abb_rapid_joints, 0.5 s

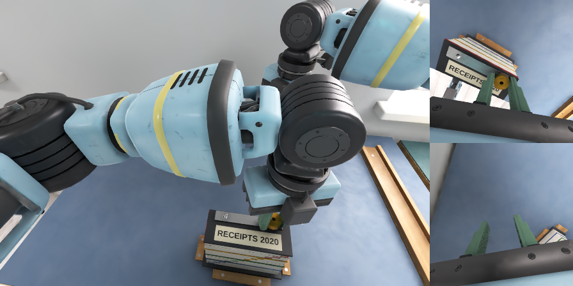R joints 132 25 -93 73 98 -93 -78, 616 -154 923, 0 2 -100, -81 -59 -1, 45. L joints 121 -3 -81 98 89 -100 -72, 383 -99 896, 0 0 -100, 14 -99 0, 26. Torso joints 326. Base. Head 0 44. Camera 222 0 1231, 72 0 -69, 0 -100 0
T_ROB_R: MoveAbsJ [131.7,24.9,-92.9,72.9,98.2,-92.6,-78.2], vmax, fine, tool0;
T_ROB_R: g_MoveTo 45.3;
T_ROB_L: MoveAbsJ [120.5,-3.0,-80.5,97.6,89.4,-99.6,-71.7], vmax, fine, tool0;
T_ROB_L: g_MoveTo 25.8;
Set_torso [326.4];
Set_base [0.0,0.0,0.0];
Set_head [-0.1,44.0];

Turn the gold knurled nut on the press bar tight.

T_ROB_R: MoveAbsJ [131.6,24.9,-92.9,72.9,98.1,-92.5,-78.2], vmax, fine, tool0;
T_ROB_L: MoveAbsJ [120.8,-2.9,-81.0,97.6,89.7,-99.1,-80.0], vmax, fine, tool0;
T_ROB_L: g_MoveTo 19.7;
Set_torso [327.4];
Set_base [-0.1,-0.1,0.0];
